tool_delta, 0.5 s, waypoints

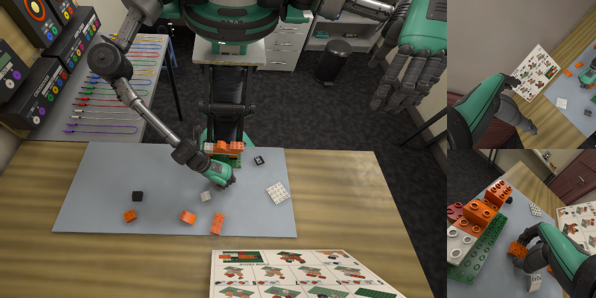R 10 711 308, 0 100 -2, 99 0 -12, 28, tips 15 24 124, 24 67 125, 7 67 125, -10 40 66, -21 39 59. L 288 254 307, 0 100 0, 28 0 96, 96, tips 15 12 123, 21 -106 124, 4 -106 125, -13 -107 122, -28 -104 102. Base. Camera 739, 2 85 53, 100 -3 0

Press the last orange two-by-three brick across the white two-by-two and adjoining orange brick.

R507496448500500526483t502524493i498488497m499490496r500500495l501501495 L500500500
